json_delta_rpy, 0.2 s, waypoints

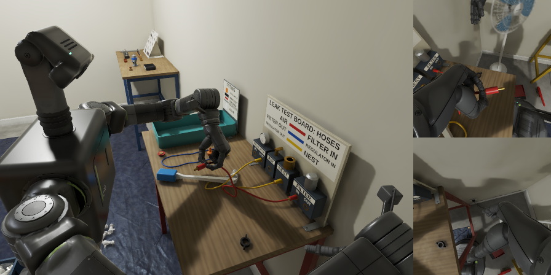R 571 -305 1053, -30 62 -72, 74 -32 -59, 96, tips 15 -12 123, 21 106 124, 4 106 125, -13 107 122, -28 104 102. L 369 42 1070, -45 -23 -86, -68 71 16, 0, tips 19 -39 106, 20 -50 107, 6 -45 62, -10 -42 56, -22 -42 51. Base. Camera 258 -570 1549, 15 85 -51, 98 -18 0

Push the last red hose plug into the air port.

{"right": {"position": {"x": 0.1, "y": 0.0, "z": -0.3}, "thumb": {"thumb_x": 0.0, "thumb_y": 0.1, "thumb_z": 0.0}}, "left": {"position": {"x": 14.2, "y": 9.6, "z": 23.1}, "rotation": {"roll": 3.1, "pitch": 4.3, "yaw": 16.9}, "thumb": {"thumb_x": 1.5, "thumb_y": -17.0, "thumb_z": -10.5}, "index": {"index_x": 3.5, "index_y": 15.5, "index_z": -11.5}, "middle": {"middle_x": 0.0, "middle_y": 0.3, "middle_z": 0.3}, "ring": {"ring_x": -0.2, "ring_y": -0.3, "ring_z": -0.2}, "little": {"little_x": 0.4, "little_y": 0.0, "little_z": 0.0}}, "base": {"forward": 0.1, "left": 0.0, "turn_left": 0.0}}
